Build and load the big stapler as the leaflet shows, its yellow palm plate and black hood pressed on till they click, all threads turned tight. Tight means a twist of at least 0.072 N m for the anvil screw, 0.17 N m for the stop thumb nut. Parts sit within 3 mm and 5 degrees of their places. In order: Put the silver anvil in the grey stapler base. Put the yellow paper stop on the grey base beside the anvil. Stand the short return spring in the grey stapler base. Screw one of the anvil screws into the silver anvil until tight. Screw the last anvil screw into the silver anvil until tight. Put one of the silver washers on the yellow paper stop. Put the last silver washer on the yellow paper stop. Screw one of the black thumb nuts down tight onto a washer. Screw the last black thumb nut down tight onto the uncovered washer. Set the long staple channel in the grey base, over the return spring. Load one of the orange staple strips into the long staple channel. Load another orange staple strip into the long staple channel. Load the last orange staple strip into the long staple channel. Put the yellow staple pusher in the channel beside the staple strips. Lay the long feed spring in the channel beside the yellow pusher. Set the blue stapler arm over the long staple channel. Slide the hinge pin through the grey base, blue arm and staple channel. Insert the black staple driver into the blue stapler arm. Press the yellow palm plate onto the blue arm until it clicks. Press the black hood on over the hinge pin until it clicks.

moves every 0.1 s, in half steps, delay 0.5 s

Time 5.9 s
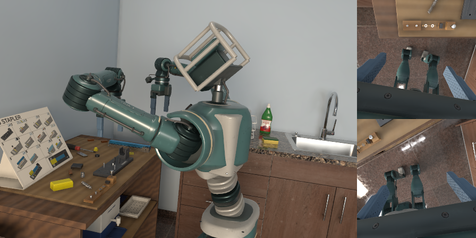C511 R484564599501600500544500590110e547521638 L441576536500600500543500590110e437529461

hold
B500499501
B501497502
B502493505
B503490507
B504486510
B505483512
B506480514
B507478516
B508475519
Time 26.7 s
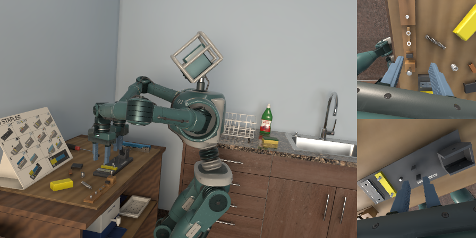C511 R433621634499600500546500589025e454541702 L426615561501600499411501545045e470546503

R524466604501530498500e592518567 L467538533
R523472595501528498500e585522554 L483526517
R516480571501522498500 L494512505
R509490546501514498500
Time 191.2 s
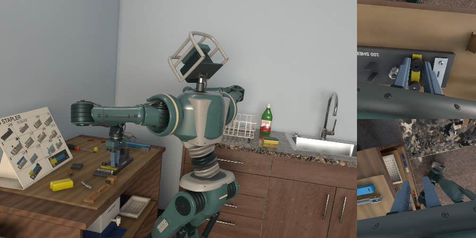C511 R519603717500600500598500479025e594545723 L433634606500600499454499411024e415559537

L500500500501608498500
L500500500500610500500e500494500
L500500500500612500500
L500500500498610499500
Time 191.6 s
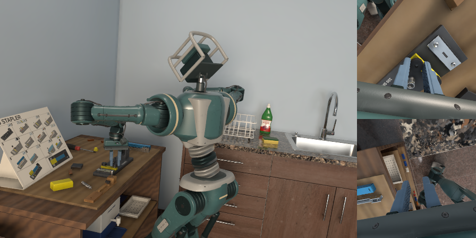C511 R519603717500600500598500479025e594545723 L433634606499600499403499475024e414558537

L500500500500608500500e499492502
L500500500500610500500
L500500500498612499500
L500500500498610499500
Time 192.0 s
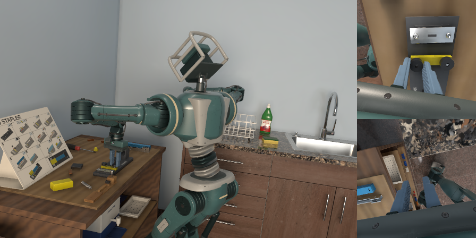C511 R519604717500600500598500479025e594545723 L434634606499600500416500554024e414558537

L500500500500608500500e500494500
L500500500500610500500
L500500500500610500500
L500500500500610500500e499492502
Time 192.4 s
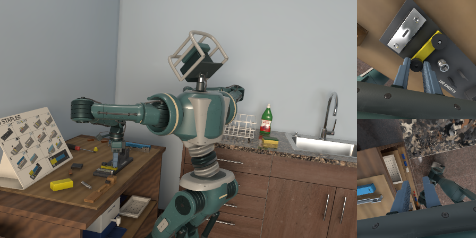C511 R519603717500600500598500479025e594545723 L433634606499600500484500599024e414557538

L500500500500610500500
L500500500498610499500
L500500500500602500500
L500500500500564500500
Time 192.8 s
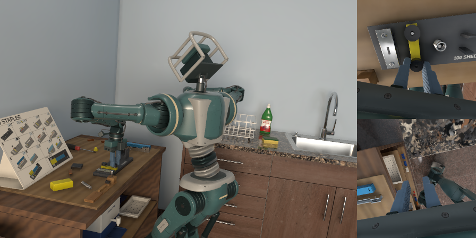C511 R519603717500600500598500479025e594545723 L434634606499600500562501579024e414556538

L500500500500522500510
L500500500500504500507
hold
hold
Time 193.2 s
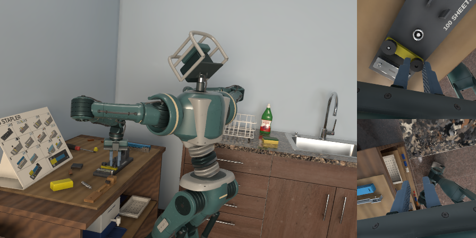C511 R519603717500600500598500479025e594545723 L433634606500600499600501508024e414555539

hold
hold
L500500500500454500500e500496500
L500500500500408500500
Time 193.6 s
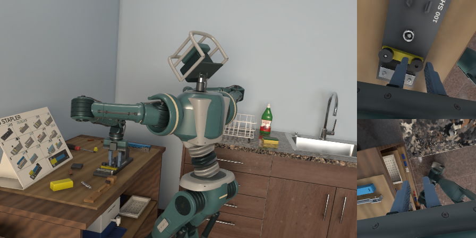C511 R519603717500600500598500479025e594545723 L433634606499600500599501489031e414555538

L500500500500390500500
L501500498500390500500e501504498
L500500500500390500500
L500500500500390500500
L500500500500390500500e500500500
L500500500500390500500
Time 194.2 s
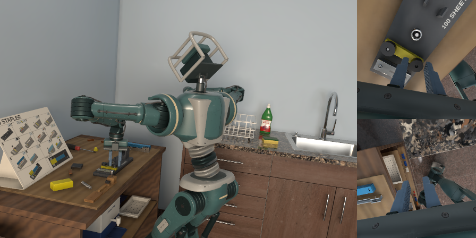C511 R519604717500600500598500479025e594545723 L433634606499600500597501523031e414555538

L500500500500390500500
L500500500500390500500
L500500500500390500500
L500500500500390500500e500500503
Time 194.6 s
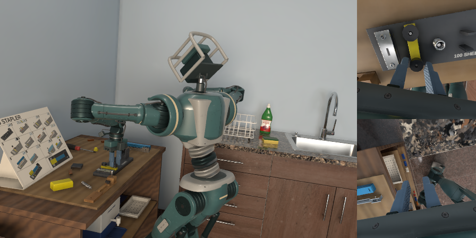C511 R519603717500600500598500479025e594546723 L434634606500600500549501587031e414556538

L500500500500390500500
L500500500500390500500
L500500500499390502500
L500500500499390502500e500502500
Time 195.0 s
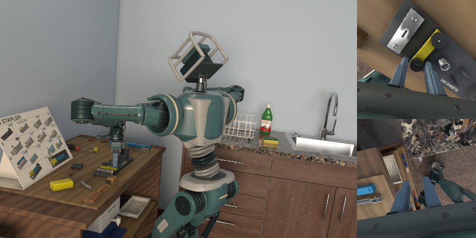C511 R519603717500600500598500479025e594545723 L434634606500600500468500595031e414557538

L500500500500390500500
L500500500500390500500
L500500500500390500500e500500503
L500500500499390502500
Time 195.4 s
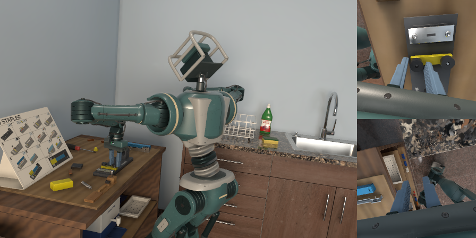C511 R519603717500600500598500479025e594545723 L434634606500600500408500540031e415558537

L500500500499390502500
L500500500500390500500
L500500500500390500500e500502497
L500500500500390500500
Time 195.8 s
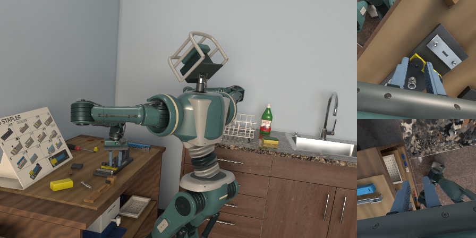C511 R519603717500600500598500479025e594545723 L434634606500600499409500459031e415559537

L500500500500390500500
L500500500500392500500e498502499
L500500500500390500500
L502500501500398500492
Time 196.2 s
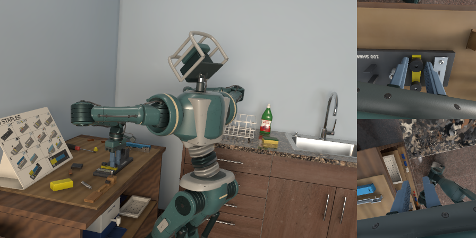C511 R519603717500600500598500479025e594545723 L434634606500600499469499405031e415560537

L500500500500436500500
hold
L501500498500496500492
hold
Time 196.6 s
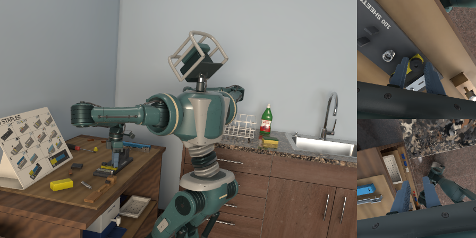C511 R519604717500600500598500479025e594545723 L433634606500600499549500413031e415560536

hold
hold
hold
L500500500498548499500e495492506
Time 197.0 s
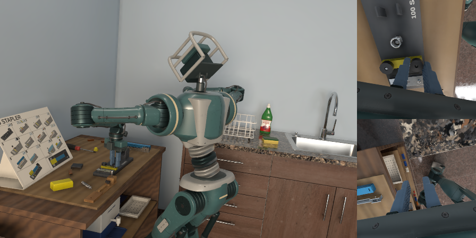C511 R519603717500600500598500479025e594545723 L434634606500600500584500446025e415561536

L500500500500594500500
L500500500500610500500
L500500500500610500500
Re500502500 L500500500500610500500e499494502
L500500500500608500500
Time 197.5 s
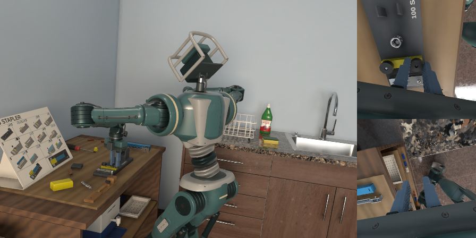C511 R519603717500600500598500479025e594545723 L434634606500600500582500443024e415561536

L500500500500610500500
L500500500500610500500
L500500500501610498500e502492501
L500500500501610498500
